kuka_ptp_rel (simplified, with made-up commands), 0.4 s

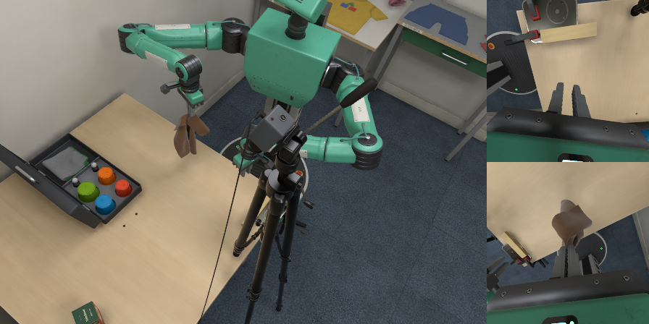R joints 88 57 -69 127 -80 102 101, 446 -233 353, 3 6 -100, -49 -87 -6, 2. L joints 100 24 -106 109 -85 75 -32, 505 39 222, 0 -1 -100, 91 -42 0, 16. Torso joints 622. Base. Camera 1294 264 1418, -56 -17 -81, -43 90 11

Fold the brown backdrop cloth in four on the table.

R: GRIP(1.5)
